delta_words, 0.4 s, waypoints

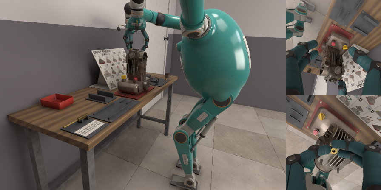R -84 87 1163, 0 100 -1, -23 1 97, 6, tips 0 -13 130, 12 5 128, -12 15 131. L -32 61 930, 0 97 26, -100 0 0, 63, tips 0 41 145, 12 -39 147, -12 -39 147. Base. Camera 1063, 1 33 94, 100 -4 0

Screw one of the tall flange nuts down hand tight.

R right 5 near 3 ccw 56 open 4t500499499i500507501m500499500 L right 1 tipaway 0 open 1t500500500i500499500m500500500 B500500500
